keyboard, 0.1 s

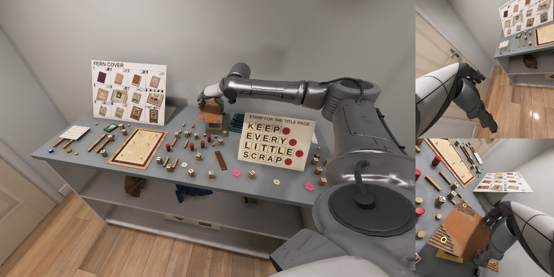R 18 428 711, 5 93 37, -97 -5 25, 84, tips 10 -1 134, 26 102 135, 6 95 136, -11 92 131. L -615 235 0, 0 100 0, 48 0 -88, 104, tips 9 10 133, 25 -112 135, 7 -113 135, -11 -113 131. Base. Head -29 41. Camera 536, 0 66 75, 100 0 0

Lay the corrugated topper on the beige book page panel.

R> a25 s12 x15
